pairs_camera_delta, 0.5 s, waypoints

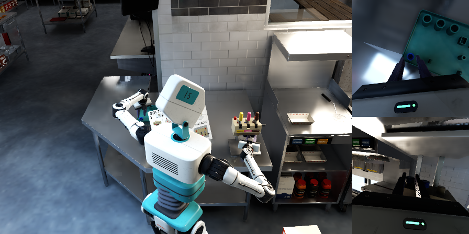R 517 130 2075, 36 -38 85, -93 -17 32, 30. L -271 -16 2408, -14 58 80, 89 -28 35, 40. Base. Camera 1397, -4 -83 -56

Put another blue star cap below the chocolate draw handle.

R: position x=+1 y=-2 z=+0 rotation rx=-0.1 ry=-12.3 rz=-8.6 grip=-30 | L: position x=+0 y=+0 z=+0 | base forward=+0 left=+0 turn_left=+0.0
